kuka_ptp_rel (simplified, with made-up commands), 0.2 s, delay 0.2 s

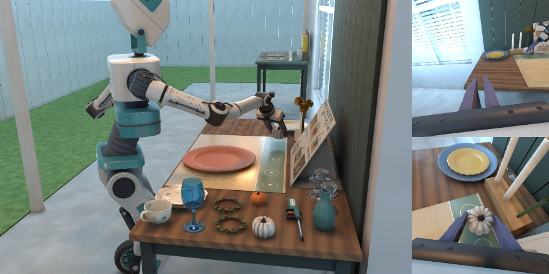R joints 64 15 -58 55 -122 55 -3, 725 -69 65, 51 35 -78, 56 -83 0, 67. L joints -42 18 66 123 -73 60 -57, 326 482 180, 94 -22 -27, -23 -97 0, 16. Torso joints 331. Base. Camera -148 -1844 679, 26 92 -31, 96 -28 -3

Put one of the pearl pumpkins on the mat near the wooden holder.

R: PTP_REL {A1 1.13, A2 -3.12, A3 0.01, A4 -4.81, A5 1.19, A6 -0.76, A7 -2.83}
R: GRIP(60.7)
